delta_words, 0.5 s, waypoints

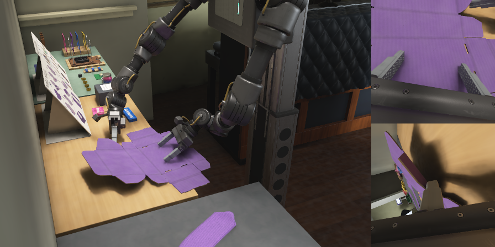R -301 829 1363, 6 49 -87, -12 87 48, 0. L -95 852 1332, -78 59 -20, -25 0 97, 108. Base. Camera 1650, 0 48 88, 100 1 0

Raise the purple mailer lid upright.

R right 12 up 36 away 5 tipnear 5 ccw 11 tipleft 2 L right 1 down 9 near 3 tipright 1 B500500500
